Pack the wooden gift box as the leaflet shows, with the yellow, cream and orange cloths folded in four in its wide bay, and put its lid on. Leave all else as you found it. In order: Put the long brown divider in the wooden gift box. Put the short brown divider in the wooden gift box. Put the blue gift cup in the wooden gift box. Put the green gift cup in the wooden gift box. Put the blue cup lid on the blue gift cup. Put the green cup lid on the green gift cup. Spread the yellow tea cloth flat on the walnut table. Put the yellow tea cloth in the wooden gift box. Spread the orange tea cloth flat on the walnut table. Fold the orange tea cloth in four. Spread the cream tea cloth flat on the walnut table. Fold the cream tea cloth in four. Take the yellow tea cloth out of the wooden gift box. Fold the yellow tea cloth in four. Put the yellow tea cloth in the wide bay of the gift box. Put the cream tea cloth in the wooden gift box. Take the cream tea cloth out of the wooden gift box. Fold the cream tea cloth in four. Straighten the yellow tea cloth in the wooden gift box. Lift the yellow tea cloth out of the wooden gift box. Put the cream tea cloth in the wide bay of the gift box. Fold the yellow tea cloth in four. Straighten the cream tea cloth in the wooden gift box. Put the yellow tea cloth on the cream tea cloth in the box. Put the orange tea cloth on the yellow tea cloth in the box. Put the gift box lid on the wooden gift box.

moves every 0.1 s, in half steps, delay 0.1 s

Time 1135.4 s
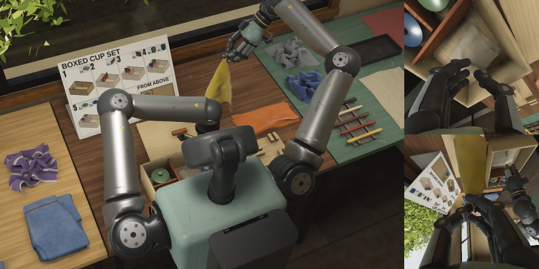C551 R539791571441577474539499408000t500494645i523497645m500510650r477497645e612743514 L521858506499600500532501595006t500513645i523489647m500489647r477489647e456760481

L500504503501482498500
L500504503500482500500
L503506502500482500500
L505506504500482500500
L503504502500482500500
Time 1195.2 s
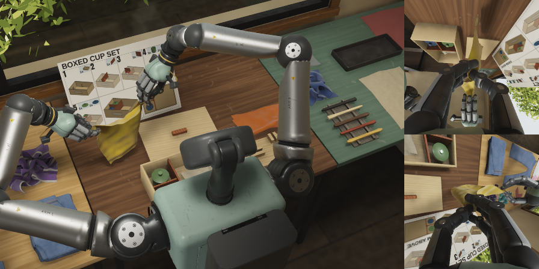C551 R471805533456585470430447453000t500495644i523497645m500511650r477497645e578738519 L428821509564571529457501590000t500505645i523504645m500492649r477477646e387777411

hold
R503500500 Lr500504499
R500500500498504499500 L500498500r500504499
R499500502497508498500 L497496500499500502500r500504499
R498502503495512496500 L494496501498500503500r500503500
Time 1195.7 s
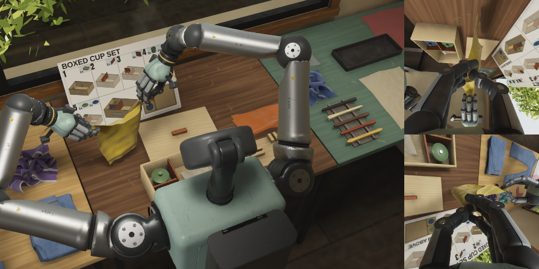C551 R471805533456585471428447455000t500495644i523497645m500511650r477497645e577738519 L428821509564571529457502590000t500505645i523504645m500492649r477483645e387777411

R495504503494516495500 L492496504498500506500r500503500
R492504504492522494500 L491496505498500506500r500503500
R491506505491526493500e483504502 L488494506498500506500r500504499
R491506505489526491500 L487496507497500508500r500504499
R491506505489526491500 L487496507497500508500r500504499
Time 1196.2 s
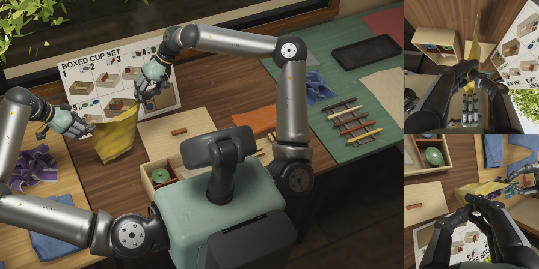C551 R468807535456586473417450476000t500495644i523497645m500511650r477497645e574740520 L424820511560575527457501590000t500505645i523504645m500492649r477487645e388774415

R491506508489526491500 L487494507497500508500r500504499e511472521
R491506508489526491500 L485494506497500508500e512470520
R491506505492526491500 L488494506497500508500r500503499e511476521
R489506507492526491500 L488496506497500508500r500503499e513476523
R489506507489526491500 L485496506497500508500r500503499e514472521
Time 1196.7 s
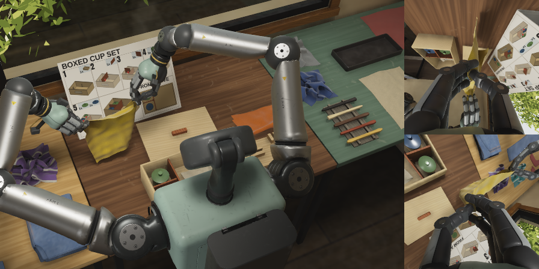C551 R464809538457587475410456503000t500495644i523497645m500511650r477497645e569742521 L419819513555580524457502590000t500505645i523504645m500492649r477492644e391767419

R491506505489526491500 L485496506497500508500r500503499e514474521
R491506505491526493500 L487494507497500508500r500503499e514476524
R489506507491526493500 L487494507497500508500r500503500e514480524
R491506508489526491500 L487496507497500508500r500503500e517476524
R489508507489526491500 L487498507497500508500r500503499e519474525
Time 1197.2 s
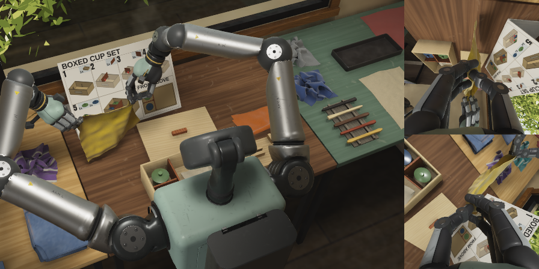C551 R461811540458588476411466530000t500495644i523497645m500511650r477497645e564744522 L414819515550584522457502590000t500505645i523504645m500492649r477496643e394761424

R488508509488526493500 L485496509497500508500r500504499e519476525
R488508509488526493500 L485498509497500508500e519480528
R488508509488526493500 L486498512495500509500
R490510510488526496500 L487498510497500508500
R489508511488528496500 L487498510498500509500
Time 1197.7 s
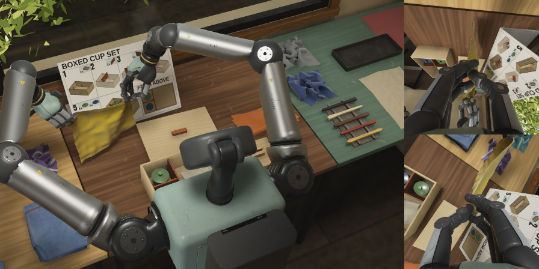C551 R457814543458588476419476554000t500495644i523497645m500511650r477497645e559748524 L409819518544588519457502590000t500505645i523504645m500492649r477499642e399755430

R489508511488528496500 L485500509497500510500
R488508509487526494500 L484498510497500508500
R488510509487526494500 L486498512497500508500
R487510510488526496500 L487500510497500508500
R489508511488526496500 L487498510497500508500
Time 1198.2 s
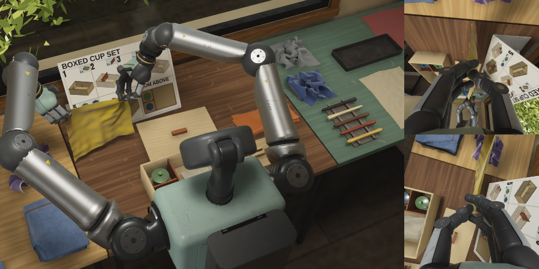C551 R453817546457587476435488575000t500495644i523497645m500511650r477497645e554753525 L404819521537591516457502590000t500505645i523504645m500491649r477499642e404752437

R491508508489524494500 L488498509497500508500
R491506505491520495500 L489498507497500508500
R493506505492516497500 L491498505498500506500
R496504505494514498500 L495498503
R498502503496510499500 L498498503499500504500
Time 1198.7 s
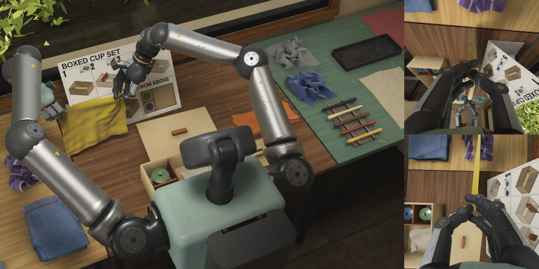C551 R450819548456587477449497586000t500495644i523497645m500511650r477497645e551756526 L400819524533594513457502590000t500505645i523504645m500491649r477499642e408751442

R500502500496506499500 L499498502
R501500498
R503498500500502500500
hold
R504498498500500500500
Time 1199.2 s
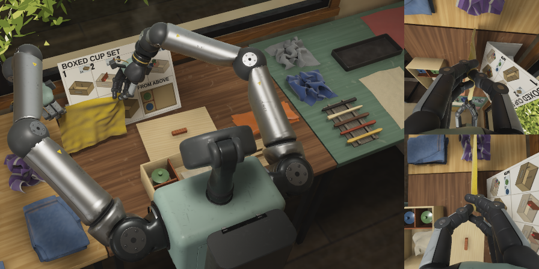C551 R449820549456587477453500588000t500495644i523497645m500511650r477497645e550758526 L400819524531594513457502590000t500505645i523504645m500491649r477499642e409750444

hold
hold
hold
hold
hold
L505500497
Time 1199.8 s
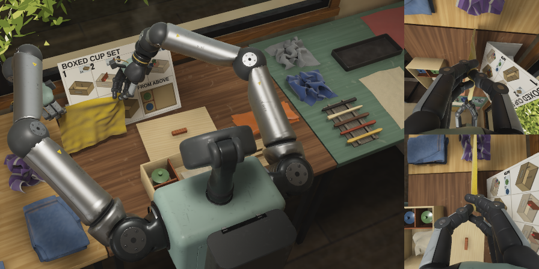C551 R449820549456587477453500588000t500495644i523497645m500511650r477497645e550758526 L400819524531594513457502590000t500505645i523504645m500491649r477499642e409750444

hold
hold
hold
hold
hold
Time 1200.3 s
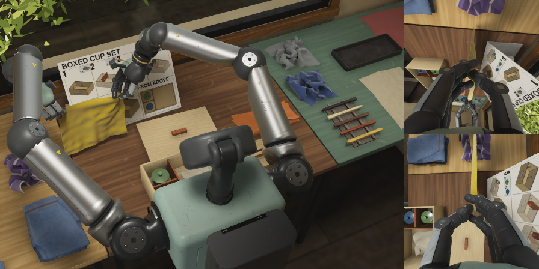C551 R449820549456587477453500588000t500495644i523497645m500511650r477497645e550758526 L400819524531594513457502590000t500505645i523504645m500491649r477499642e409751443

hold
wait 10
R504502498503502500500 L502500497502498501500
R504506495504502501500 L504504495506496502500
R505510494509504502500 L505508491511496506500
R506514492512506501500e513514513 L506510489513494506500
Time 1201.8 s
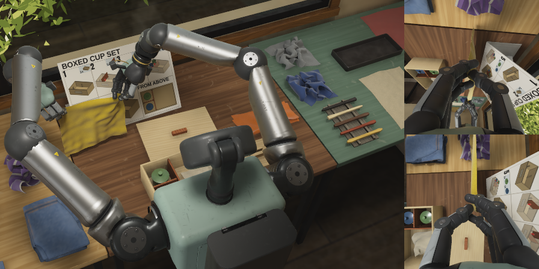C551 R449820549455587478454498589000t500495644i523497645m500511650r477497645e551758526 L400820524530594515456500590000t500505645i523504645m500491649r477499642e406751440

R508516486513506500500e514520514 L511510486513494506500
R512518479511506499500e516522515 L513514480511496506500
R516520477510504500500 L516518477508496506500
R515520474510504500500 L517518475506498505500
R515520474508504499500 L517518472505498504500
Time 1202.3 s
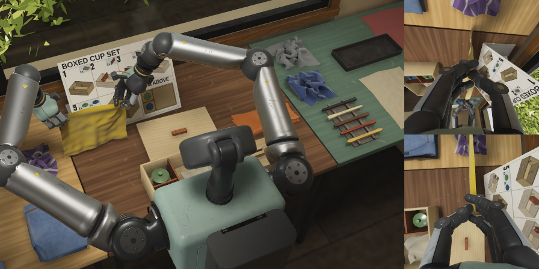C551 R452827544455589491459488590000t500495644i523497645m500511650r477497645e558762531 L402825519523594527452487587000t500505645i523504645m500491649r477499642e396757423

R515518474507502498500 L514520473503498502500
R517520472 L514522473500500503500
R514520473502500497500 L515520474
R515520474501500496500 L517520475498500503500
R515520474 L515520474498500503500
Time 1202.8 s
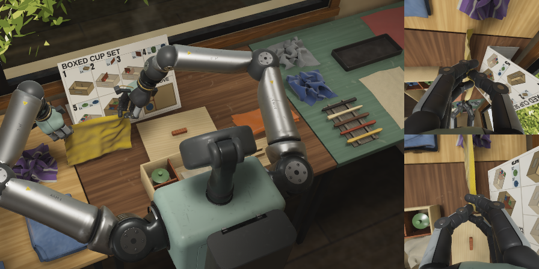C551 R455832537457590496460485590000t500495644i523497645m500511650r477497645e561764532 L406831512520594528452484586000t500505645i523504645m500491649r477499642e392761416

R515520474498498496500 L517522472496502502500
R514520476498498496500 L515522474494502501500
R513522474498498496500e496502499 L514522476494500501500
R514522476497498495500e493504499 L513522477493500502500
R514520476497498495500e493510502 L513522477493502502500
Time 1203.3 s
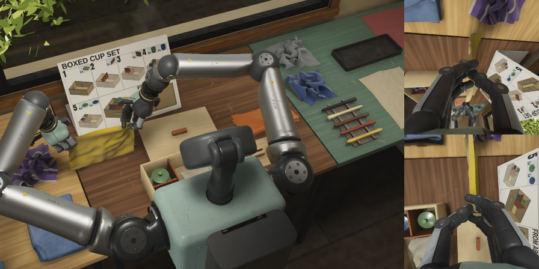C551 R458839530460592494458488590000t500495644i523497645m500511650r477497645e561766533 L409838505519595524453487587000t500505645i523504645m500491649r477499642e391764413

R515522478497498495500e493518505 L515522478493502499500
R513524477497498495500e491524505 L514524476493502499500
R513524477497498495500e491526505 L513524477494502501500
R513522477497498495500e491526505 L513524477494502501500
R513522477497498495500e492528507 L514524476493502499500
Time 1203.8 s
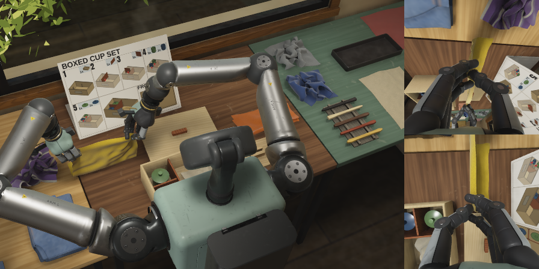C551 R461846524465593490456493589000t500495644i523497645m500511650r477497645e560771534 L412845499519597518455492589000t500505645i523504645m500491649r477499642e390766412

R513522477497498495500e491528505 L514522476492500501500
R515524478498498493500e491528505 L515522478493500502500
R512520479498498496500e492526504 L512520481494502501500
R510516480498498496500e495522503 L512518481496502499500
R510512485498498496500e493518502 L510514485496500499500
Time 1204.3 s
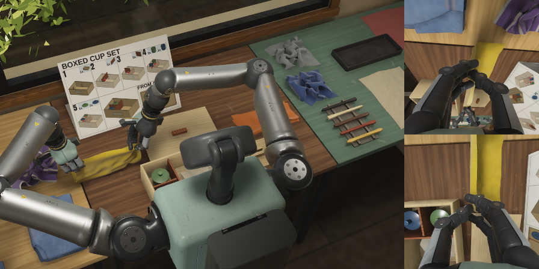C551 R464852518470595487454498589000t500495644i523497645m500511650r477497645e558778536 L415851493519598512456498590000t500505645i523504645m500491649r477499642e389767412

R508510486e492518501 L508512486497500500500
R507510491498500499500 L506508489497502500500
R505506494498500499500 L506506492
L505500497499500502500
R502500497
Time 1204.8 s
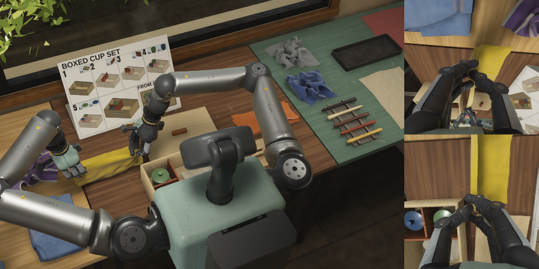C551 R465855516472595485453500588000t500495644i523497645m500511650r477497645e558781536 L416854491519598509456500590000t500505645i523504645m500491649r477499642e389768412

hold
R504498498 L501498498
hold
R503498500
L502498501
hold
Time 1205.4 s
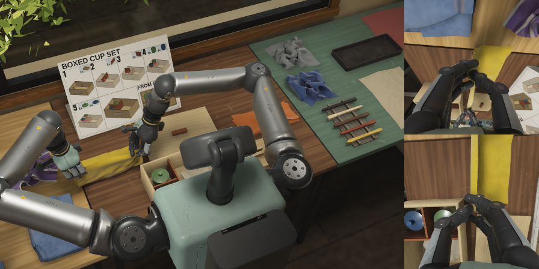C551 R465855515472595485453500588000t500495644i523497645m500511650r477497645e558781536 L416854491519598509456500590000t500505645i523504645m500491649r477499642e389768412

hold
hold
R500500503 L500500503
R499502507501498498500 L498502506
R497506510 L497504510
R494508513501498498500 L494506513
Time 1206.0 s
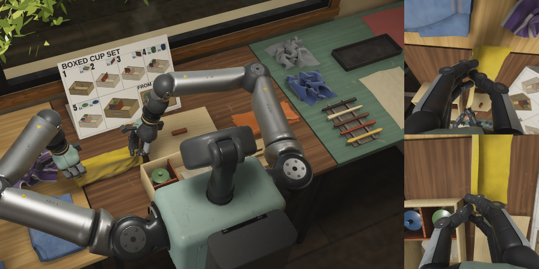C551 R465855517473595486452500588000t500495644i523497645m500511650r477497645e556781536 L415855492519598509456500590000t500505645i523504645m500491649r477499642e389768414

R492510519501498498500 L492510519
R491510524 L490512523
R491512524501500498500 L489510524
R490512523502500497500 L491510524
R490512523 L491512524e508496529
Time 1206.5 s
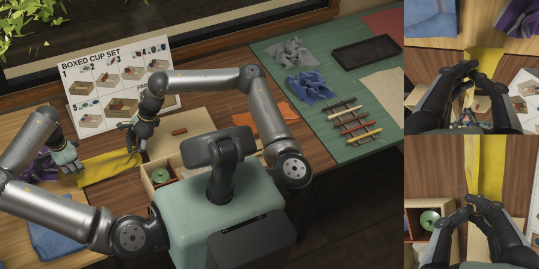C551 R462859523476596486452500588000t500495644i523497645m500511650r477497645e552782535 L412859499519598509456501590000t500505645i523504645m500491649r477499642e390769420

R491512524501500498500 L490512523502500501500e508498529
R491512524501500498500 L490510523e503512525
R491512524 L490512523e500522526
R491514521501500498500 L491514521e503518528
R491516521502500497500 L491516521
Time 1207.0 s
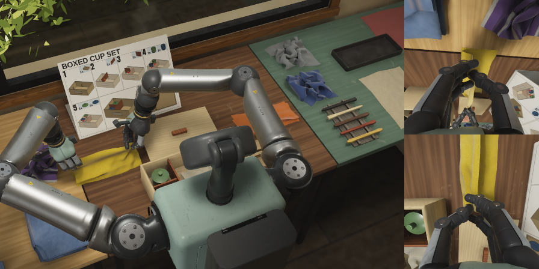C551 R458863530477597487451500587000t500495644i523497645m500511650r477497645e548783533 L409863505519598509456500590000t500505645i523504645m500491649r477499642e391771426

R492518519 L492516519
R494518518502500497500 L492518517500500503500
R494518518 L492520517
R494520518502500497500 L492518519
R495520519502500497500 L492520517
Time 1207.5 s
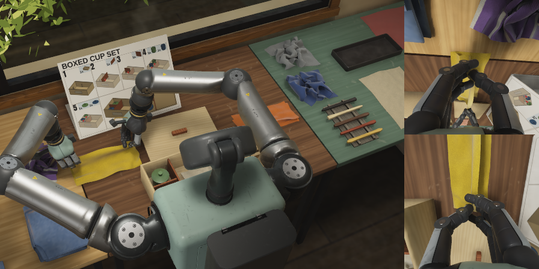C551 R456869536480597489451500587000t500495644i523497645m500511650r477497645e542785531 L406868511518598509456500590000t500505645i523504645m500491649r477499642e393774433

R493520515502500497500 L493522515499500502500
R496522512 L496522512
R499524507504502498500 L498524509500500503500
R501522506504502498500 L499522504
R500520503501500498500 L500520500500498503500
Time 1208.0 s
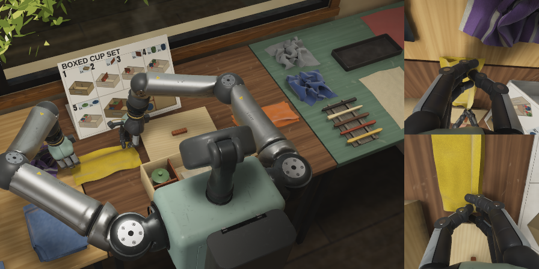C551 R454875539483598491452500588000t500495644i523497645m500511650r477497645e537788529 L405875514517598508456500590000t500505645i523504645m500491649r477499642e394777437

R502518501501500498500 L500516500
R502514501501500498500 L502514501499500502500
R503510502501500498500 L502510501
R504506501 L502506501
hold
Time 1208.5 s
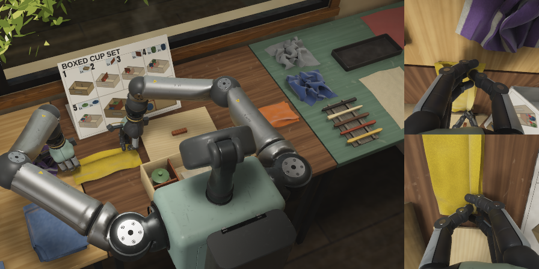C551 R454879540484598492452500588000t500495644i523497645m500511650r477497645e535790528 L404879515516598508456500590000t500505645i523504645m500491649r477499642e394779439

hold
hold
R502494497 L502492497
R502488497 L502488497
R505482497499500502500 L504482495
R507478495498500503500 L505476494501500498500
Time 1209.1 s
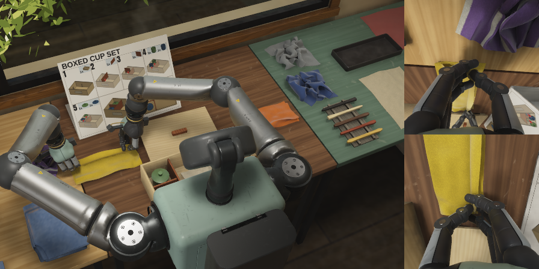C551 R454878540484598491452500588000t500495644i523497645m500511650r477497645e536789528 L404878514515599508456500590000t500505645i523504645m500491649r477499642e394778438

R505472494e509482505 L505470494
R506468489499500504500 L507468491500500497500
R508468486 L508468486
R512472484498500503500 L511470483
R512474479496500505500 L513472480501500498500
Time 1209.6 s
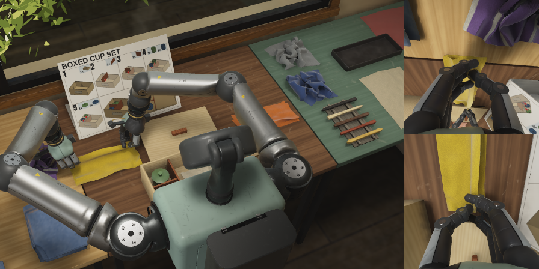C551 R455871537481598490452499588000t500495644i523497645m500511650r477497645e541785530 L406870512517598508456500590000t500505645i523504645m500491649r477499642e393774434

R513474477 L513472477
R514474476498500503500 L511474476
R514474476498500503500 L511474476
R513476477498498503500 L515474478
R515476478498498503500 L515474478501502498500e500486484
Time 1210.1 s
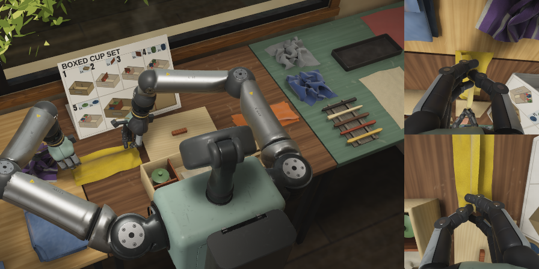C551 R458864531478597488452500588000t500495644i523497645m500511650r477497645e547783533 L408864506518598509456500590000t500505645i523504645m500491649r477499642e391772426

R516474477 L514476476
R516474477498500503500 L514474476
R514476476498498503500 L514474476
R513476477498498503500 L516476477
R514480476e513490503 L514480476
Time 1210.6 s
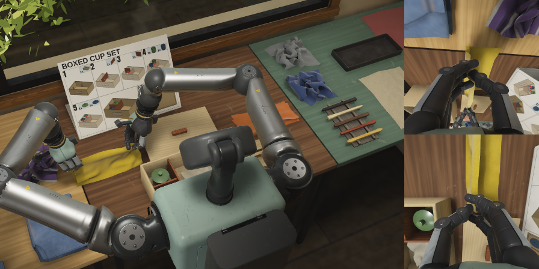C551 R461858524475596486450500587000t500495644i523497645m500511650r477497645e553782535 L412857500518598509456499590000t500505645i523504645m500491649r477499642e390770419

R515484474498498503500e518490504 L514484476
R515490474e516502505 L515490474
R516496477498500503500e512508504 L516496477
R513500480 L512498481498500499500
R510500485499500502500 L510498485
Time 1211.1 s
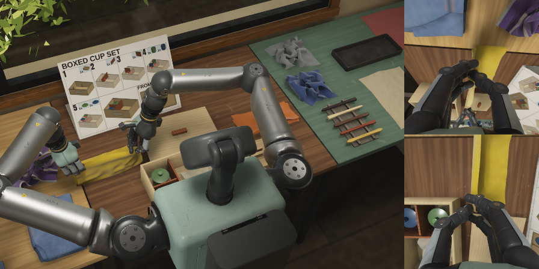C551 R465855518473595484450500587000t500495644i523497645m500511650r477497645e557781536 L415855493518598509456500590000t500505645i523504645m500491649r477499642e389770414

R507500488499500502500 L508498486
R507500491 L506500489
R505498494500500503500 L505498494
hold
R503498500500500500500
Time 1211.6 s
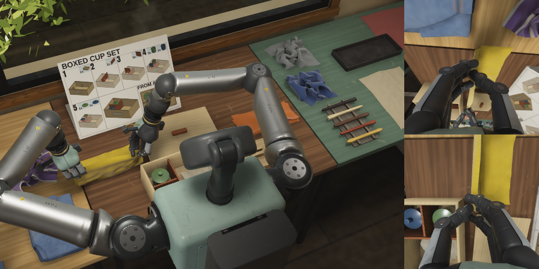C551 R466855515471594484450500587000t500495644i523497645m500511650r477497645e559782536 L416855491519598509456500590000t500505645i523504645m500491649r477499642e389770412

hold
hold
hold
hold
R503502500 L503502500
R503504500 L501506498
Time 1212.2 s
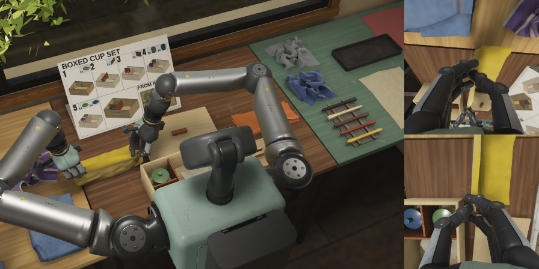C551 R466855516472595484450500587000t500495644i523497645m500511650r477497645e559782536 L416855491519598509456500590000t500505645i523504645m500491649r477499642e389770413

R503508500 L501510498
R503512500 L503512500
R500514503 L500514503
R498514506 L498514506
R495514509501500498500 L497514510
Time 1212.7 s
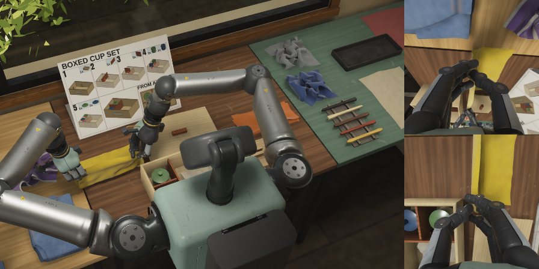C551 R465859517472595484450500587000t500495644i523497645m500511650r477497645e558784537 L416859492519598509456501590000t500505645i523504645m500491649r477499642e388772414

R496514512 L494512513
R496512512501500498500 L494510513
R497508510501500498500 L497508510
R498506509501500498500 L498506509
R499504507501500498500 L499504507
